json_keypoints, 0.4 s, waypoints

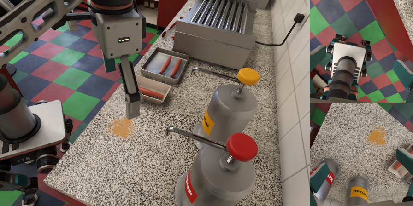R 473 -494 241, 0 -1 -100, -3 100 -1, 144. L 414 -63 216, 0 0 -100, 0 -100 0, 144. Camera 406 -796 540, 31 60 -74, 92 -39 6
{"right": {"points": [473.1, -492.9, 361.1, 475.4, -576.2, 242.0, 470.1, -412.4, 240.2]}, "left": {"points": [413.8, -63.0, 336.3, 413.9, -145.0, 216.3, 413.8, 19.0, 216.3]}}

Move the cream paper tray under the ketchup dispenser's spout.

{"right": {"points": [512.1, -414.7, 334.6, 548.3, -503.1, 225.1, 470.7, -360.0, 206.5]}, "left": {"points": [414.1, -62.6, 336.1, 414.1, -144.7, 216.1, 414.1, 19.3, 216.1]}}
